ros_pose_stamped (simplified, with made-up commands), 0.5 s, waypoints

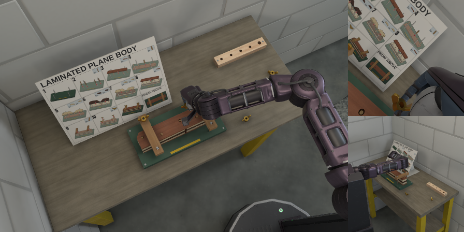R 389 -581 158, 0 0 -100, 29 -96 0, 7, tips 13 25 104, 13 52 105, 5 37 54, -8 36 48, -18 34 44. Base. Camera 529 -175 1177, -8 -34 -94, -98 19 1
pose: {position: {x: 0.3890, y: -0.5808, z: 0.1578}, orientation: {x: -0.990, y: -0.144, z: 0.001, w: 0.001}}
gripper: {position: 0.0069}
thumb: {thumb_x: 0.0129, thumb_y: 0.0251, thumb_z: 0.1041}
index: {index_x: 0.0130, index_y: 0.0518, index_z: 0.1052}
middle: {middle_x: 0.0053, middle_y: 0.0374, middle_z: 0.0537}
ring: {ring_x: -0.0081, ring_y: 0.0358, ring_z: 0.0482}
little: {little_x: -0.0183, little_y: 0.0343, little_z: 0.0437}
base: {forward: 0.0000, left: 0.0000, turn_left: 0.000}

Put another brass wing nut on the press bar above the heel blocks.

pose: {position: {x: 0.4782, y: -0.4970, z: 0.1521}, orientation: {x: -0.991, y: -0.133, z: 0.001, w: 0.002}}
gripper: {position: 0.0000}
thumb: {thumb_x: 0.0136, thumb_y: 0.0325, thumb_z: 0.1022}
index: {index_x: 0.0139, index_y: 0.0448, index_z: 0.1034}
middle: {middle_x: 0.0052, middle_y: 0.0374, middle_z: 0.0538}
little: {little_x: -0.0180, little_y: 0.0342, little_z: 0.0437}
base: {forward: 0.0000, left: -0.0001, turn_left: 0.000}
